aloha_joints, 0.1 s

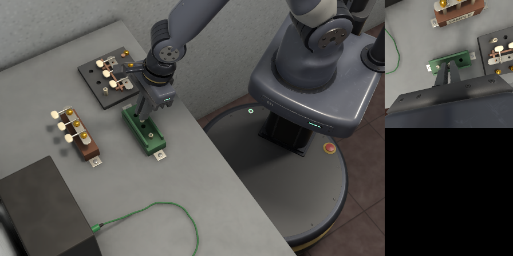R joints 44 33 111 14 19 -29, 369 -278 87, 27 -16 -95, -48 -88 1, 9. Torso joints 534. Camera 904 104 1116, -46 -22 -86, -48 88 4
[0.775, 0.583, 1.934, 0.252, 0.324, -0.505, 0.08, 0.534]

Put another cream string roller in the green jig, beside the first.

[0.769, 0.620, 1.941, 0.295, 0.283, -0.542, 0.06, 0.534]
